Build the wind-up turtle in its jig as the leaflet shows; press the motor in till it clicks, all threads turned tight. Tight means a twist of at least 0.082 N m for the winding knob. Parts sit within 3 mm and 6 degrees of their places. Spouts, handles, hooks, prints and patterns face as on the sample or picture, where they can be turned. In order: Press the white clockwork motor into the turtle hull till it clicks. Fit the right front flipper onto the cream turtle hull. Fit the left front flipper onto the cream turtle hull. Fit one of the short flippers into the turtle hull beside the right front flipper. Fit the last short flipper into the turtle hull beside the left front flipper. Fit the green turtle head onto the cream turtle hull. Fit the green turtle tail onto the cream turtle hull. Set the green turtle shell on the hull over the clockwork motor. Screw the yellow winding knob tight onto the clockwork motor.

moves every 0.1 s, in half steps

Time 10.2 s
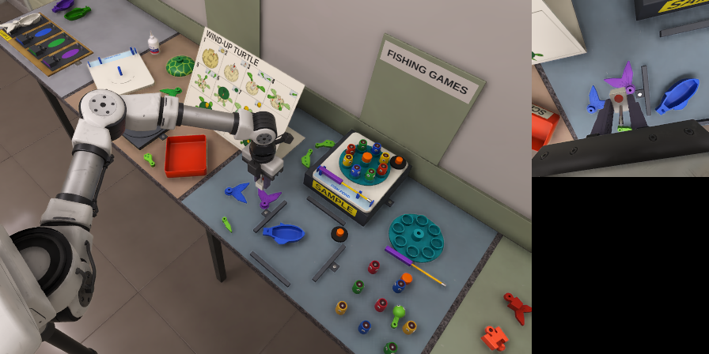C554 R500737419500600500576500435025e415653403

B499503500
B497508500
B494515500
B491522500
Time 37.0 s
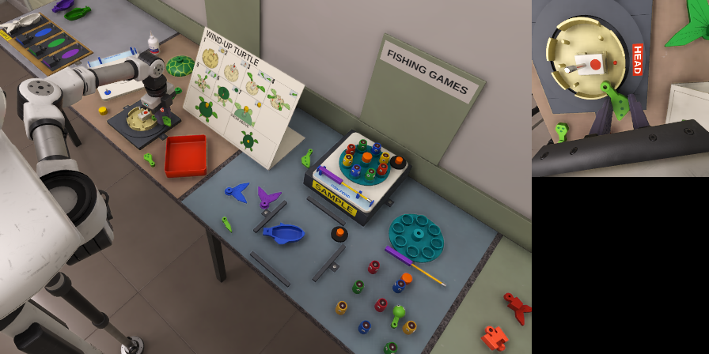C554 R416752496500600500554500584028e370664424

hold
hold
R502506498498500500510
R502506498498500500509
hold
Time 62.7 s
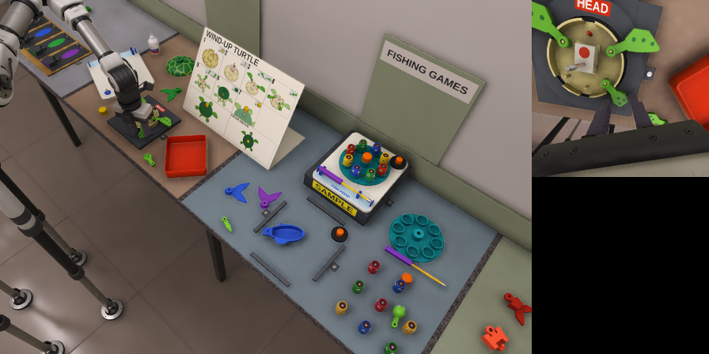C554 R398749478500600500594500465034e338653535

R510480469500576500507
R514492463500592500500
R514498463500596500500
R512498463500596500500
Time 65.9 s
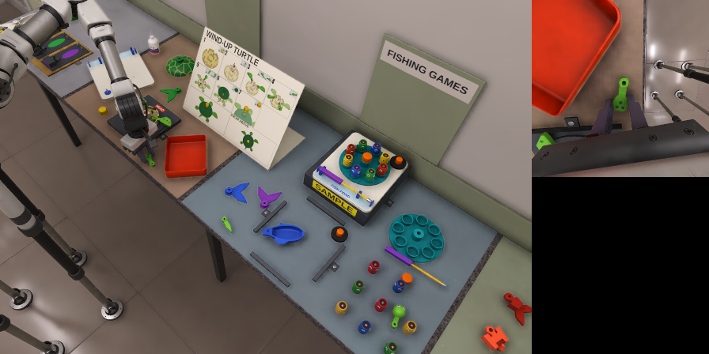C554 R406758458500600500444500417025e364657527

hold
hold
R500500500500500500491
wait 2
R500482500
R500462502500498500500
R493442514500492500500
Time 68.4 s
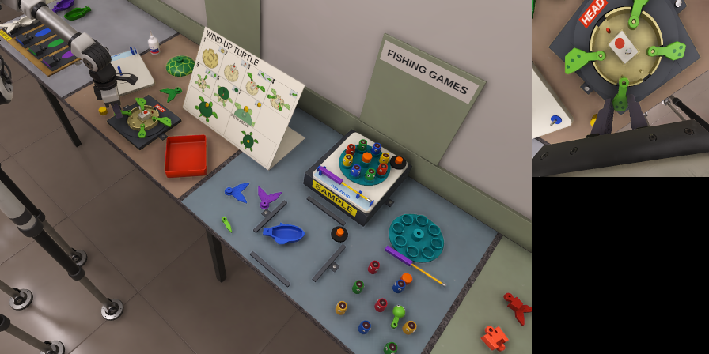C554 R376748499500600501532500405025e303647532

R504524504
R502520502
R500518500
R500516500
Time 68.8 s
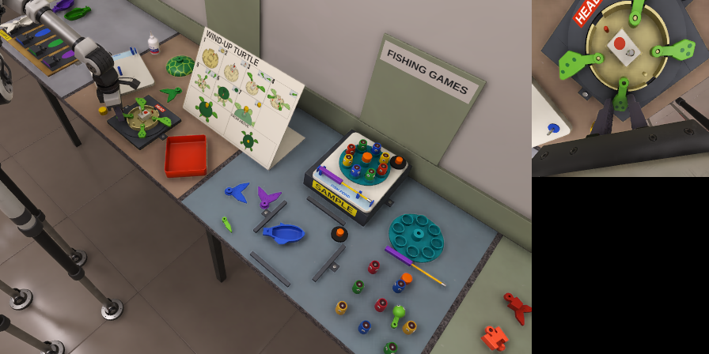C554 R377752500500600500530500405025e305650533

R500510500
hold
hold
R500502500500500500510
R500502500500500500509
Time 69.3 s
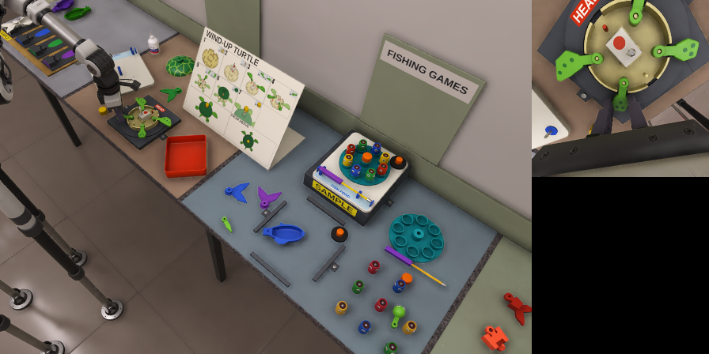C554 R377753500500600500530500405025e305651533

hold
hold
hold
hold
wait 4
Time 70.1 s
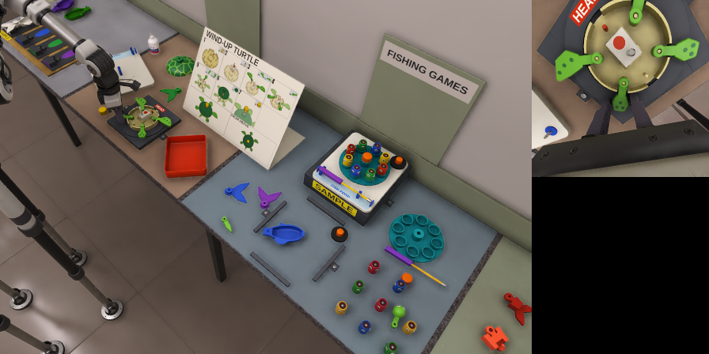C554 R377754500500600500530500405034e305651533

R500480502
R500456508500504500503
R506440534500520500500
R512440563500538500508e467474484
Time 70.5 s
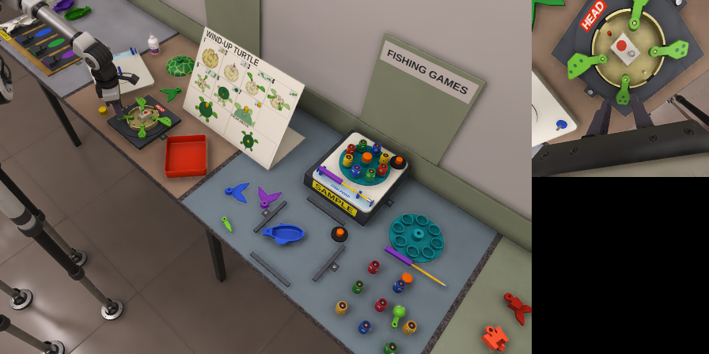C554 R377746502500600500524500403034e302646531

R518454597500556502500e467500492
R523470613498572502513e482512499
R530478600498584500500
R537480572500592500500
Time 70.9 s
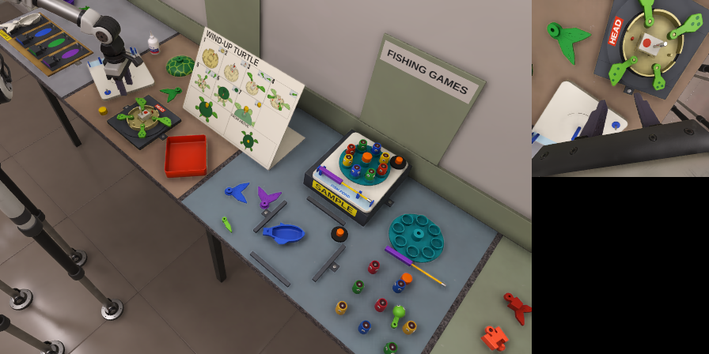C554 R382739523500600499478499403047e298646530

R544482529502594500500
R550486493500596500500
R553490451500594500500
R553492423500588500500
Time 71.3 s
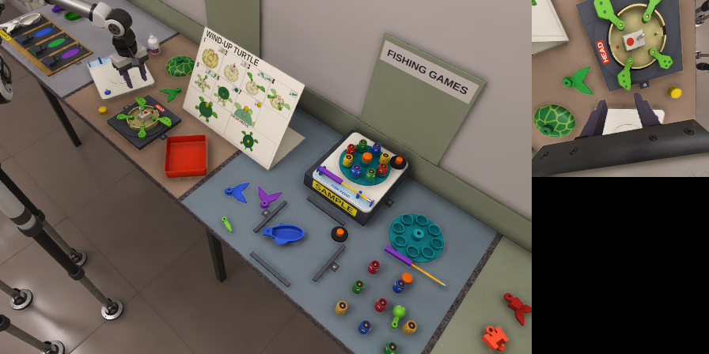C554 R392735523500600499422500438047e306648533

R548494407500574500500
R540496409500560500500
R530498428500542500500
R519498453500528500500
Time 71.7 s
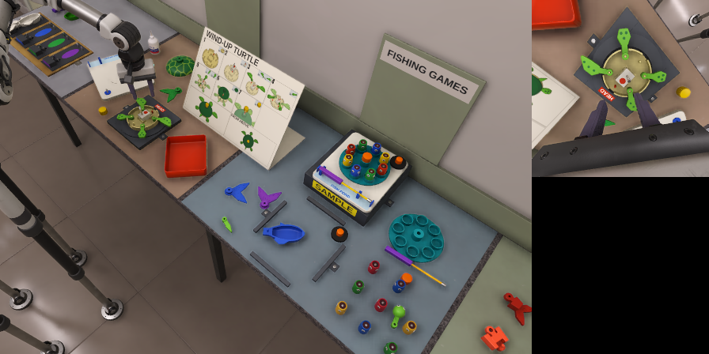C554 R400735505500600500403500477047e319649535

R509500477
R504500494500504500500
hold
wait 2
B500499500
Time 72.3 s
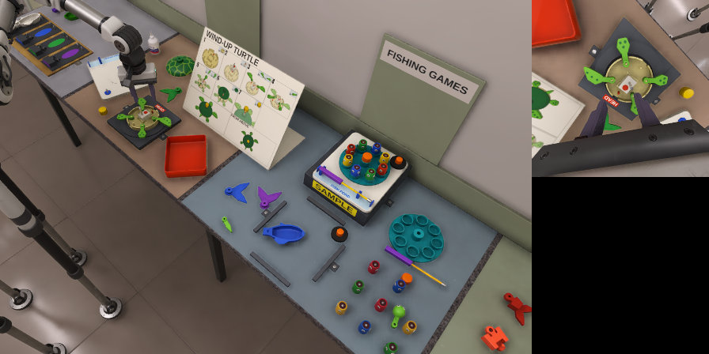C554 R402734502500600500401500483047e321649535

B500497500
B500495500
B500493500
B501492500
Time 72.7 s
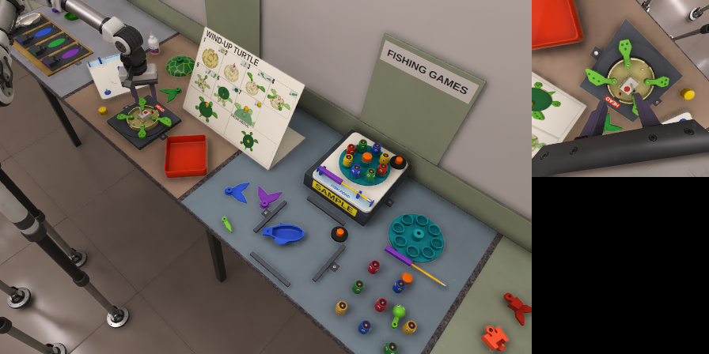C554 R403734501500600500401500483047e323649533

B501490500
B501487500
B500485500
B500483500
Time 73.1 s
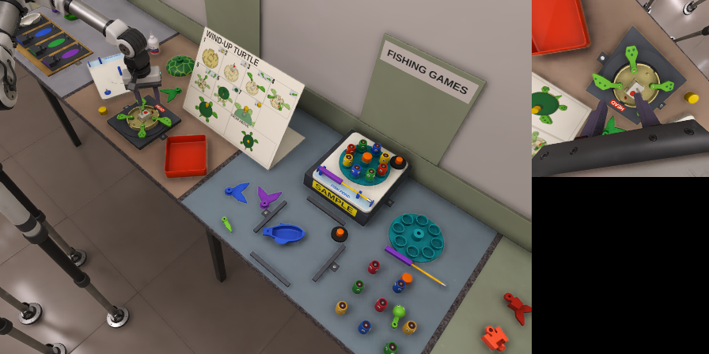C554 R406734498500600500401500483047e326649530

B500482500
B501480500
B501478500
B501476500
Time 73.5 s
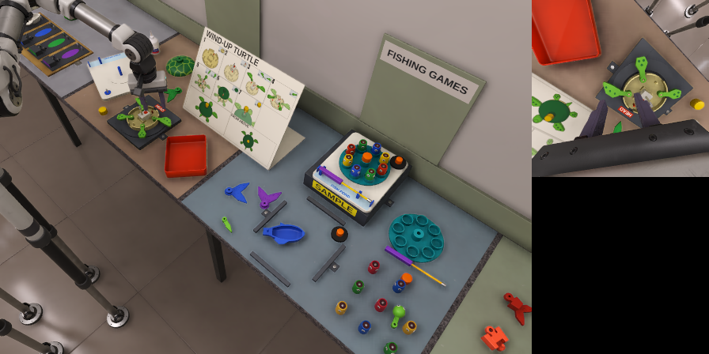C554 R412734492500600500401500483047e332649524

B501475500
B501473500
B501471500
B501469500
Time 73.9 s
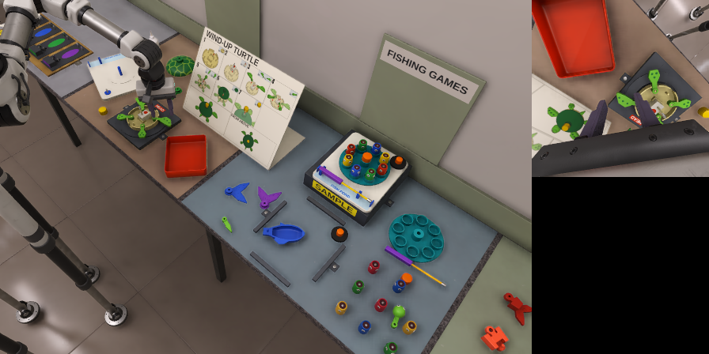C554 R419734485500600500401500483047e340649516

B502468500
B502467500
B502465500
B501463500
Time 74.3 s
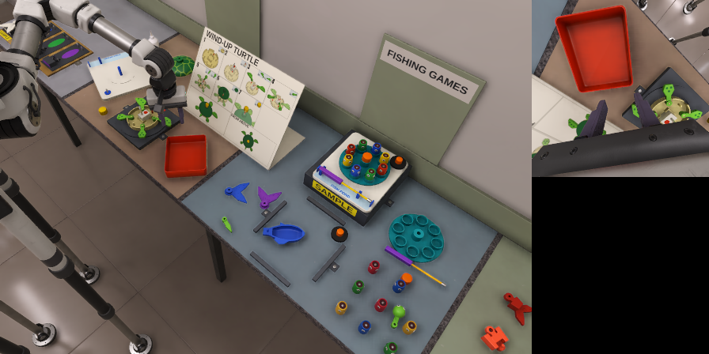C554 R430734475500600500401500483047e349649507

B501462500
B501461500
B502460500
B502459500
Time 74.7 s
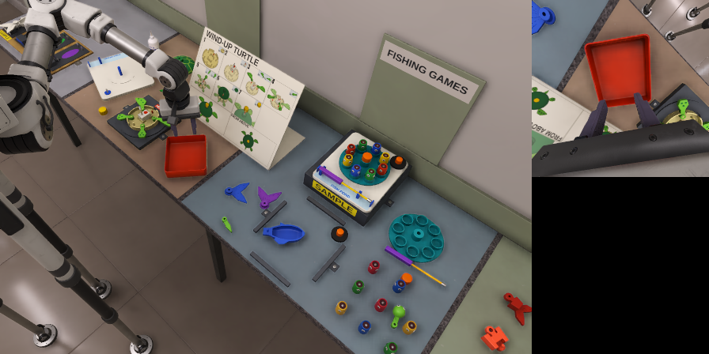C554 R441734463500600500401500483047e361649496

B502458500
B501456500
B501455500
B502455500
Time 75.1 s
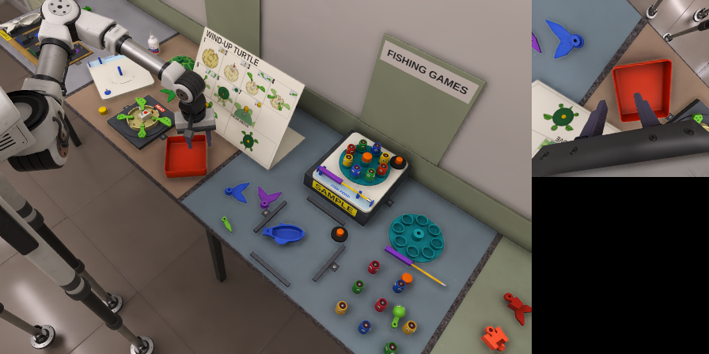C554 R453734450500600500401500483047e373649483

B502454500
B502453500
B502453500
B502453500
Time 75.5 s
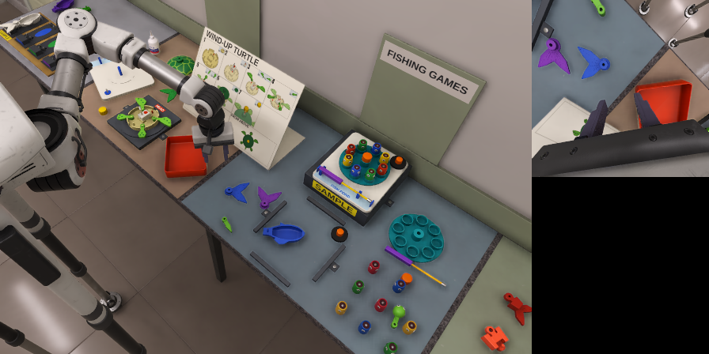C554 R467734437500600500401500483047e387649469

B502452500
B502451500
B502451500
B502450500
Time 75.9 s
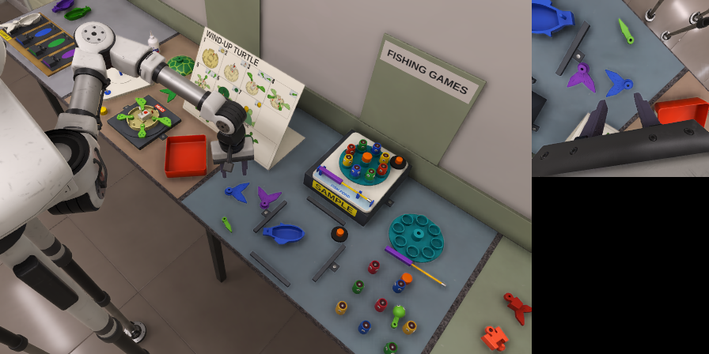C554 R481734423500600500401500483047e401649455

B502450500
B502450500
B502451500
B502451500
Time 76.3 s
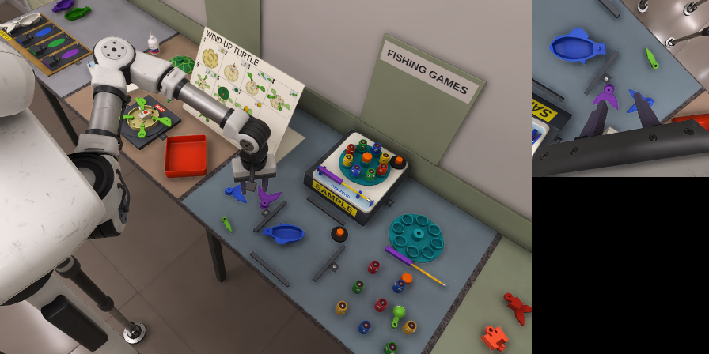C554 R496734408500600500401500483047e416649441

B502451500
B502451500
B502451500
B502452500
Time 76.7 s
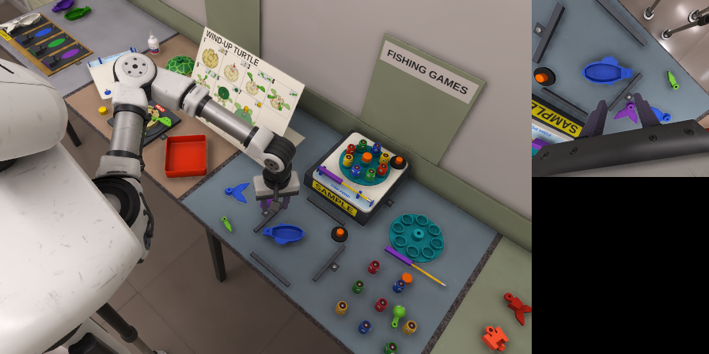C554 R510734394500600500401500483047e430649427

B502453500
B501453500
B501453500
B502454500
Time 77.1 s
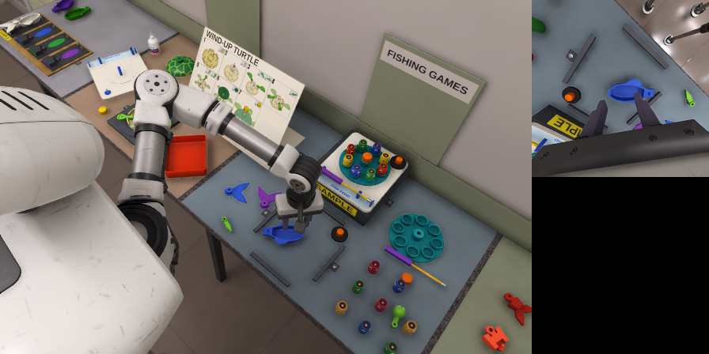C554 R524734380500600500401500483047e444649413

B502455500
B502456500
B502457500
B502458500
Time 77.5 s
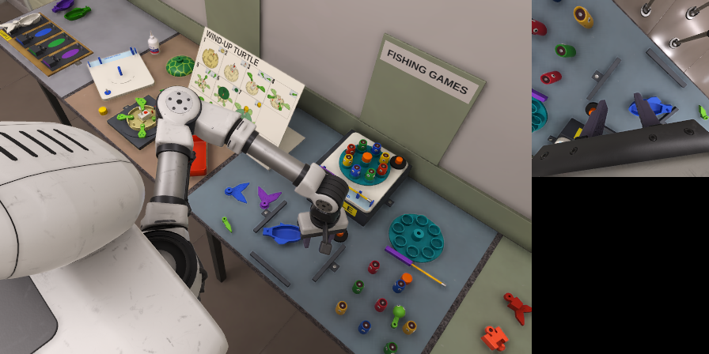C554 R537734367500600500401500483047e457649400

B501459500
B501460500
B501462500
B502463500
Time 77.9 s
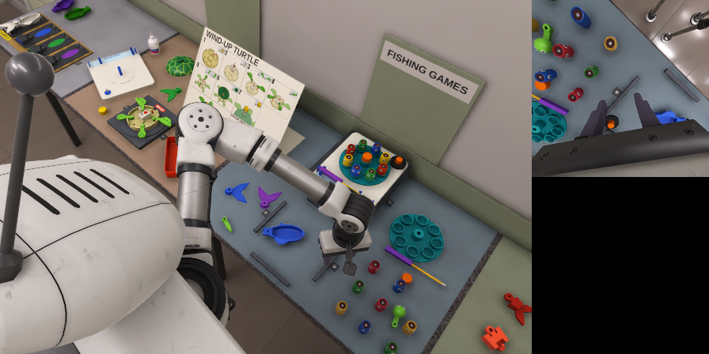C554 R549734356500600500401500483047e469649388

B502464500
B502465500
B501467500
B501469500
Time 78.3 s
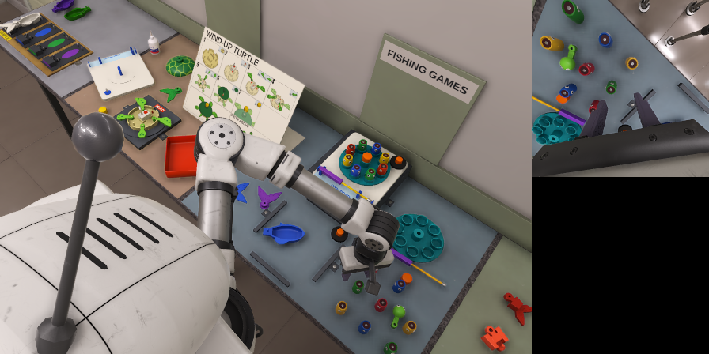C554 R559734346500600500401500483047e479649378

B501470500
B501472500
B501473500
B501475500
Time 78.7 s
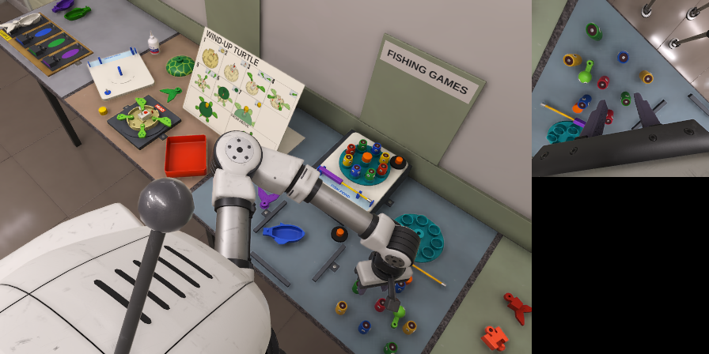C554 R567734337500600500401500483047e487649370

B501477500
B501479500
B501481500
B501482500
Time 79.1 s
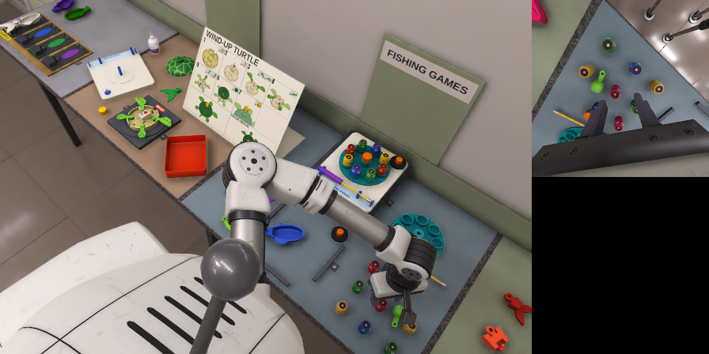C554 R574734331500600500401500483047e494649363

B500484500
B500486500
B500488500
B501490500
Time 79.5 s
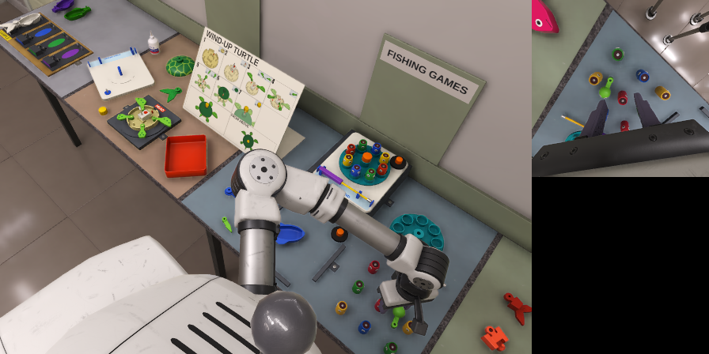C554 R578734327500600500401500483047e498649359

B501492500
B500494500
B500496500
hold
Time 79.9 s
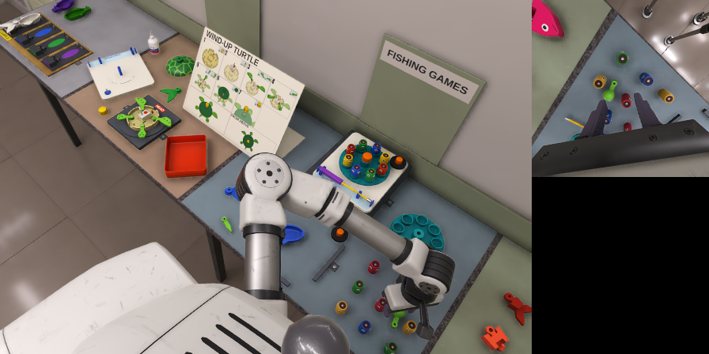C554 R580734325500600500401500483047e500649357

hold
hold
hold
hold
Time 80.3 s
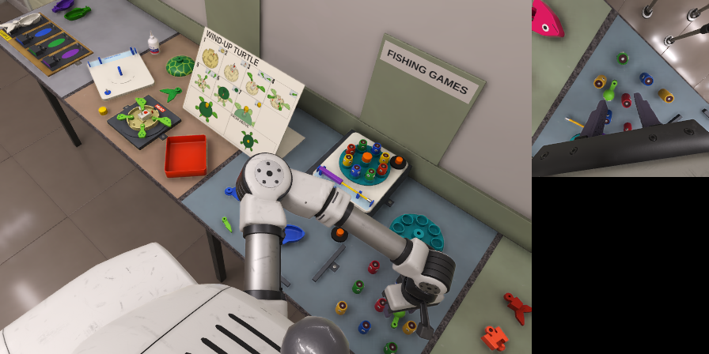C554 R580734325500600500401500483047e500649357

R511512509500514500500
R521524519500530500500
R534538528500546500500
R540546532500552500500
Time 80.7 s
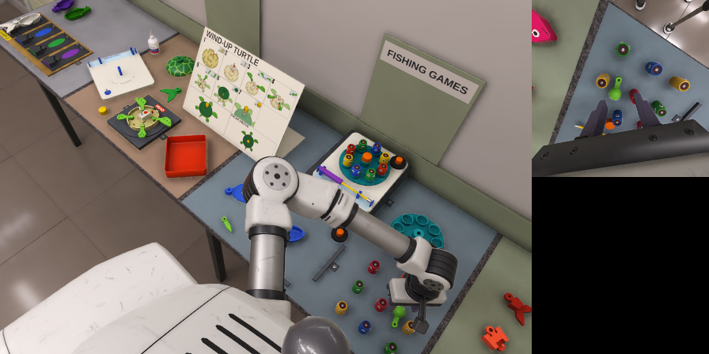C554 R585740329500600500400500507047e503653358

R530548524500538500500
R515540511500520500500
R502522504
R500508500
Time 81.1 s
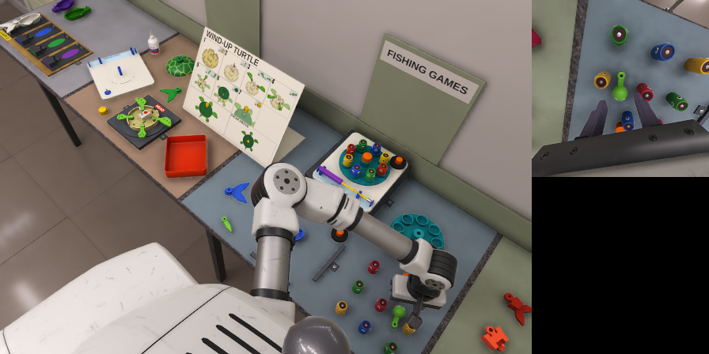C554 R588747331500600500402500520047e507658359

R500500500
hold
R500502500500500500491
R500516500500498500500
R502532500
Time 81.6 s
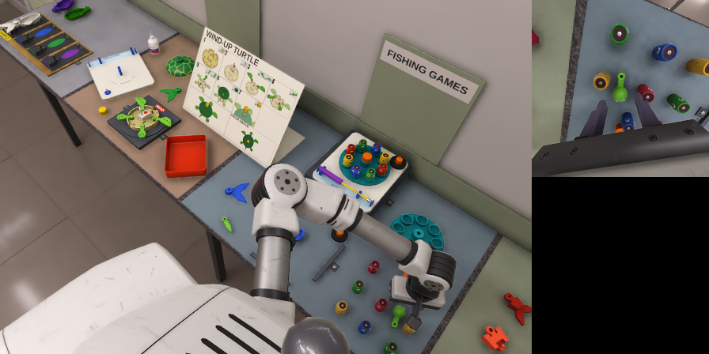C554 R588749331500600500402500519040e507659359

R502538500
R500536500
R500532500
R500526500
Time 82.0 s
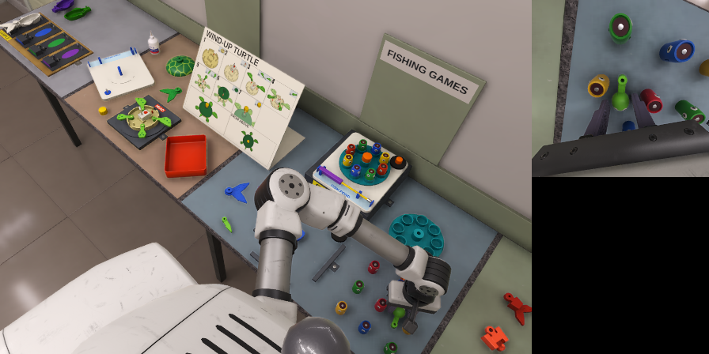C554 R588756331500600500402500519038e509663359

R500516498
hold
R500500500
hold
R500500502500500500491
hold
R500500500
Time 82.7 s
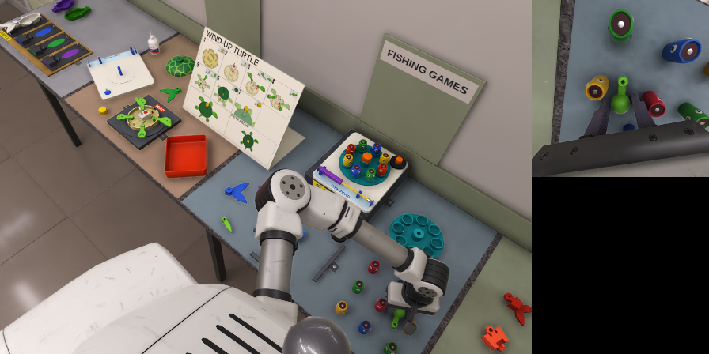C554 R588757331500600500402500519038e509664359

hold
hold
R500500500500500500491
hold
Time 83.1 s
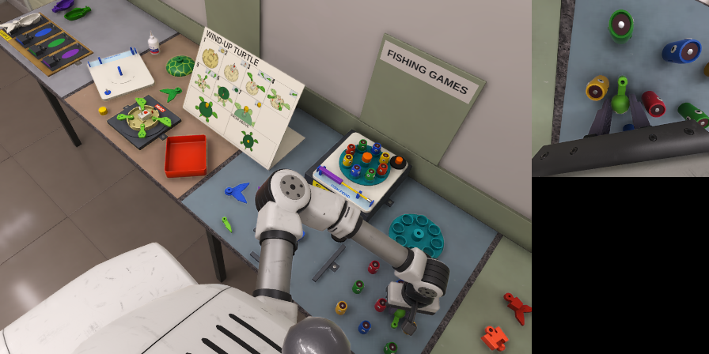C554 R588757331500600500402500519029e509664359

R500500500500500500491
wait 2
R500480500
R500456502
R501428512500504500500
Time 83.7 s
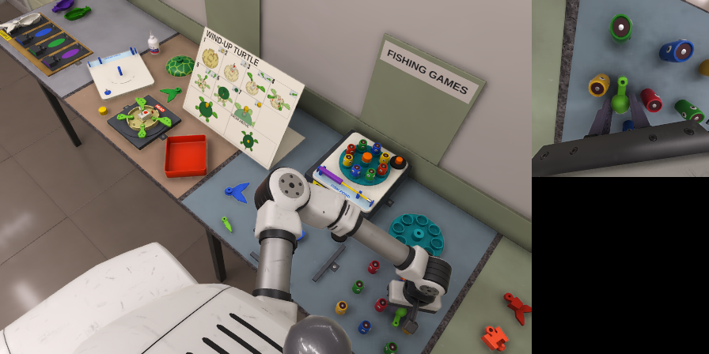C554 R588753331500600500402500519029e509662359

R501412522500510500500
R503416544500520500500
R504434560500528500500
R501456556500524500500
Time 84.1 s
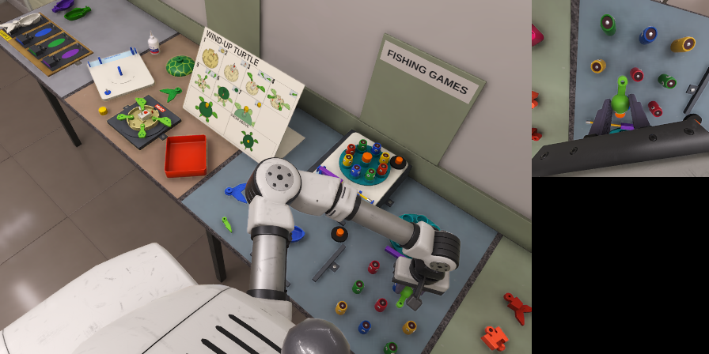C554 R589738338500600500404500529029e504653358

R502472538500518500500
R501488520
hold
hold
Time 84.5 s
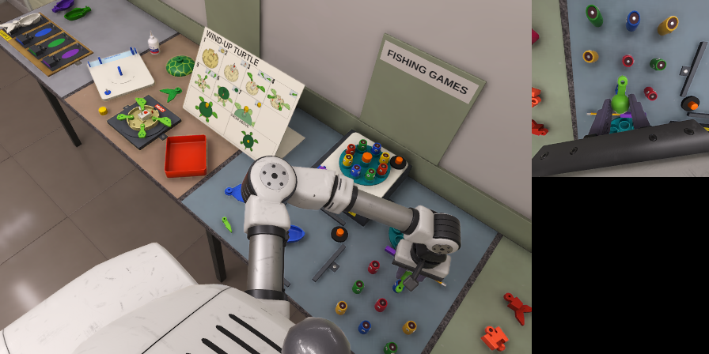C554 R589733345500600500408500539029e502652358

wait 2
B500501500
B500503500
B500505500
B499507500
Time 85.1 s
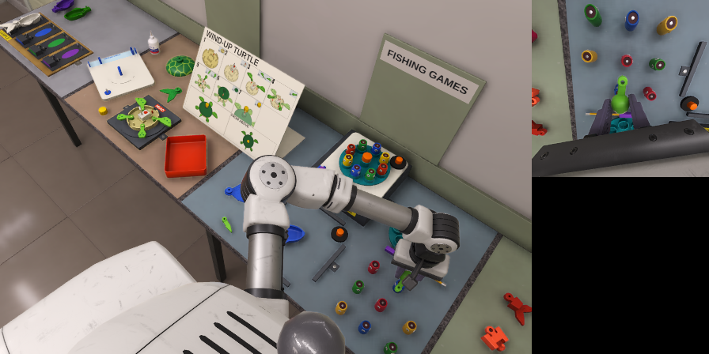C554 R588734345500600500408500539029e501652359

B499509500
R500498500 B499511500
B499513500
B499514500
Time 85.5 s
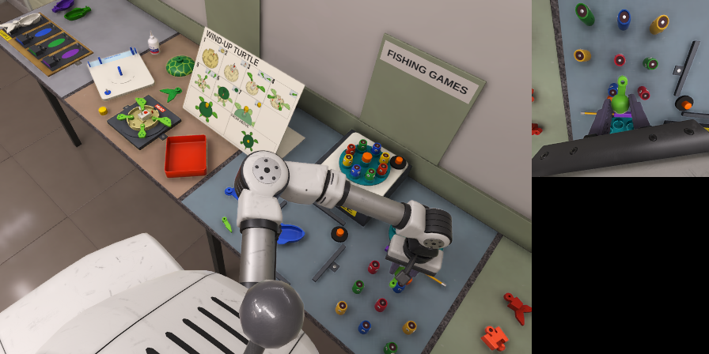C554 R585733348500600500408500539029e498652362

B499516500
B499518500
B498521500
B498523500
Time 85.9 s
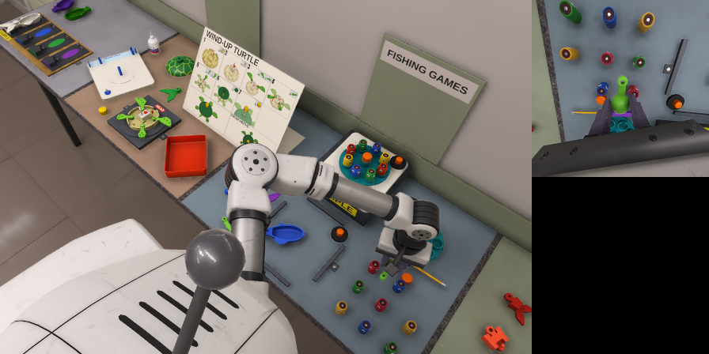C554 R580733353500600500408500539029e493652367

B498524500
B498526500
B498527500
B498529500
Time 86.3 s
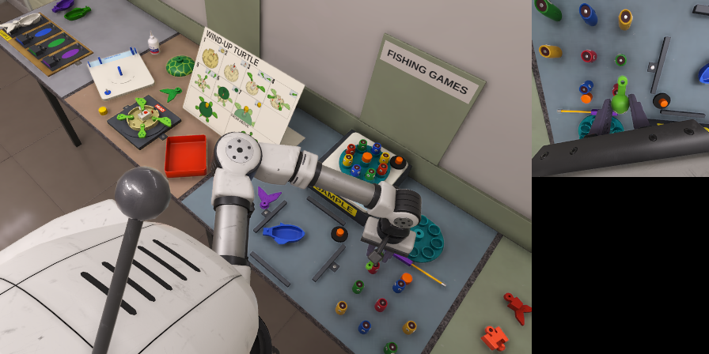C554 R572733360500600500408500539029e485652374

B497531500
B497533500
B497534500
B497535500
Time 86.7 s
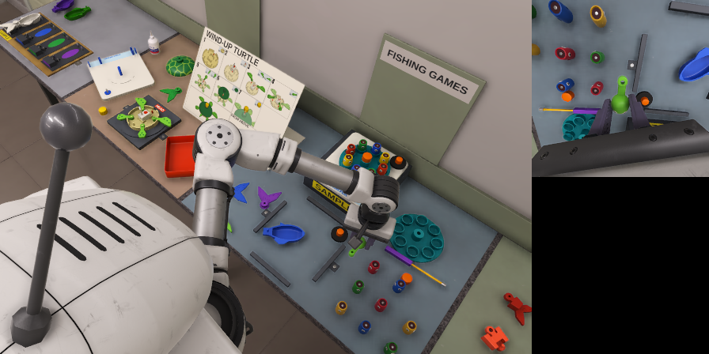C554 R563733368500600500408500539029e475652383

B497536499
B497538499
B497539500
B497541500
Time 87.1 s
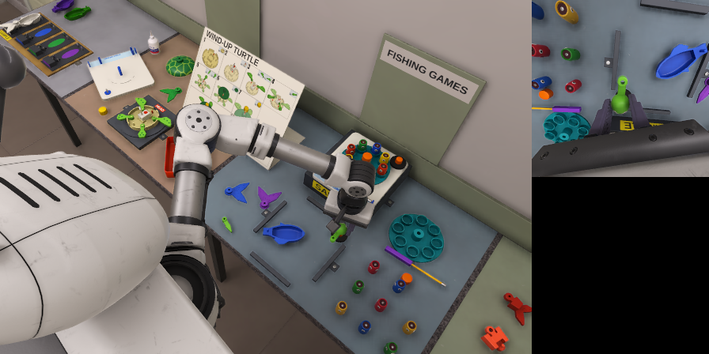C554 R553733378500600500408500539029e464652393

B497542500
B497543500
B496543500
B496544500
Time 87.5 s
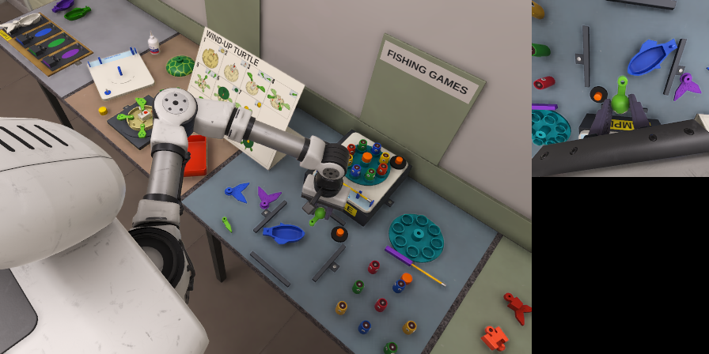C554 R540733390500600500408500539029e451652405

B496545500
B496547500
B496547500
B496548500
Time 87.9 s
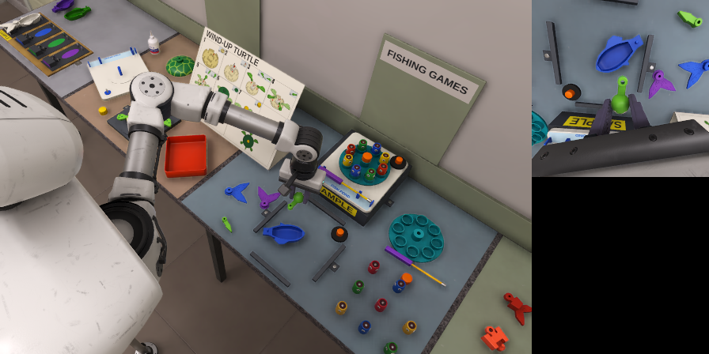C554 R524733404500600500408500539029e437652418

B496548500
B496549500
B497549500
B497549500
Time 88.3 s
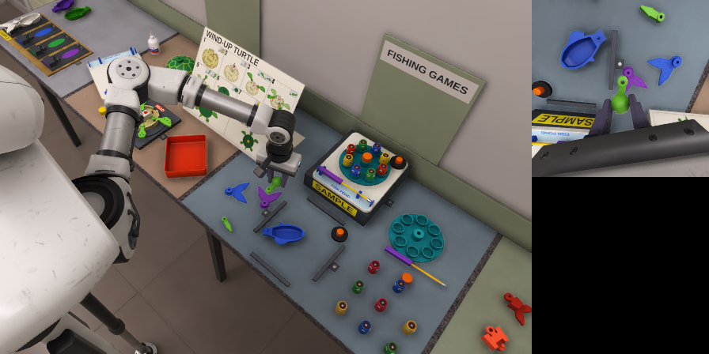C554 R509733418500600500408500539029e422652432

B496549499
B496549499
B496549500
B496549500
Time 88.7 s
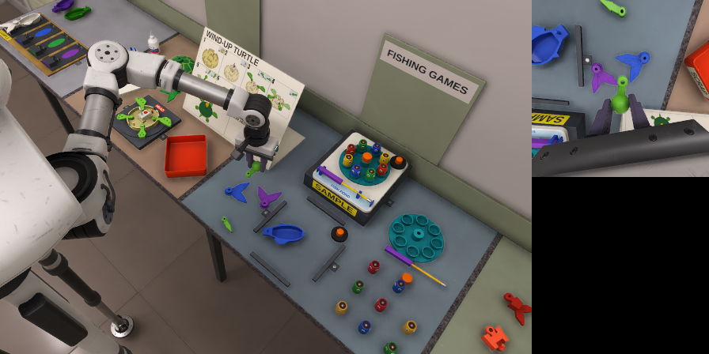C554 R496733430500600500408500539029e408652445

B496550500
B496549500
B496549500
B496548500
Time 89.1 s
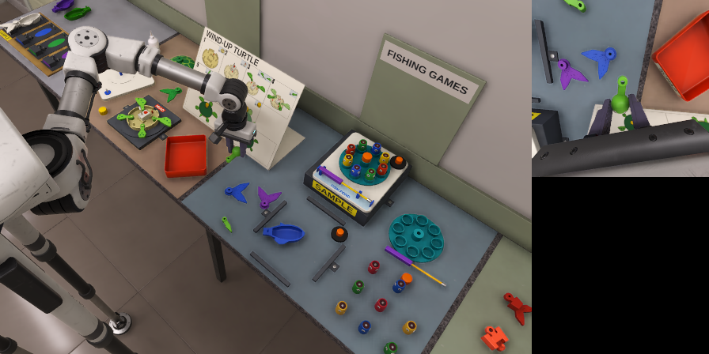C554 R481733444500600500408500539029e392652459

B496548500
B496547500
B496547500
B496546500
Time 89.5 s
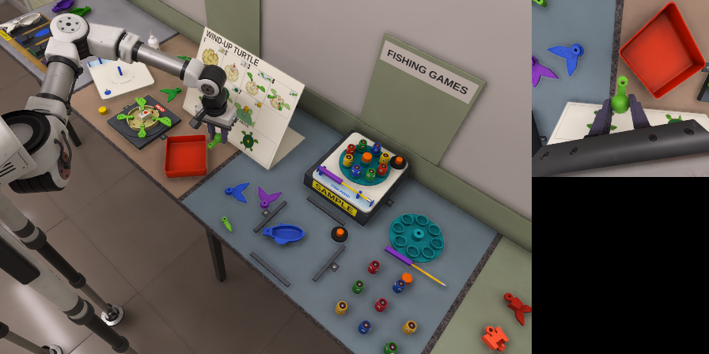C554 R465733459500600500408500539029e378652472

B496545500
B497544500
B497544500
B497543499
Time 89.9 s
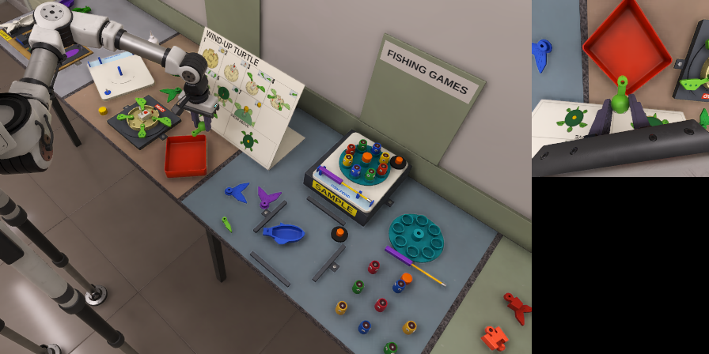C554 R453733470500600500408500539029e364652485

B496541499
B496540500
B497539500
B497538500
